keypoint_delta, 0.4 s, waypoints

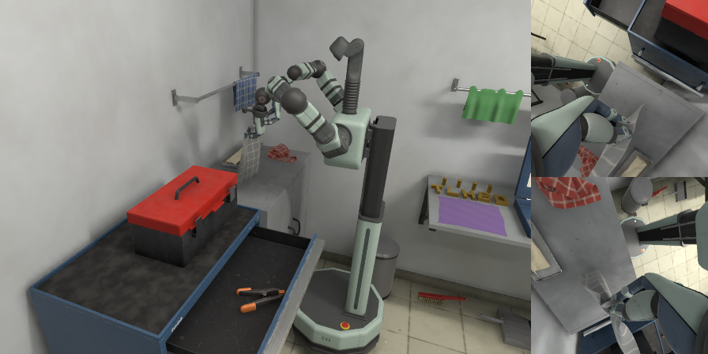R 2 529 1705, -81 58 -7, 58 78 -21, 0, tips 12 37 105, 22 39 105, 3 40 106, -10 39 102. L -71 530 1506, -66 61 44, -58 -79 22, 0, tips 12 -33 106, 19 -42 105, 5 -40 106, -10 -38 103. Base. Camera 1734, 1 44 90, 100 -2 0

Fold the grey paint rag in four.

R501500500t504522489i494491495m501492496r500500500 L500499499t503473489i497515493m499508496r500499500 B500500500
